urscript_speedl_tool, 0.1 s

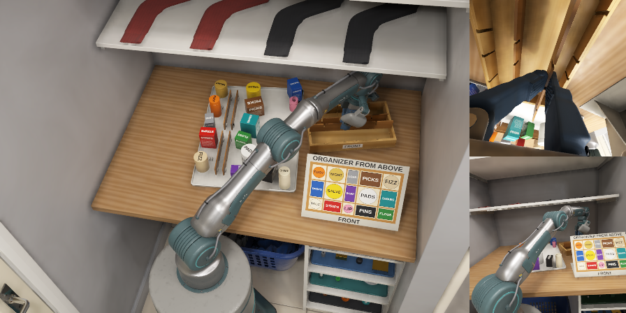R 264 1450 1223, -20 98 -2, 2 -2 -100, 3. Base. Camera 1526, -7 79 61, 100 9 0

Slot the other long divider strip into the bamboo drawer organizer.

speedl(in_tool([0.008, 0.002, 0.015, 0.00, 0.00, 0.00]), a=5)
rq_move(255)
set_base([0.000, 0.000, 0.00])
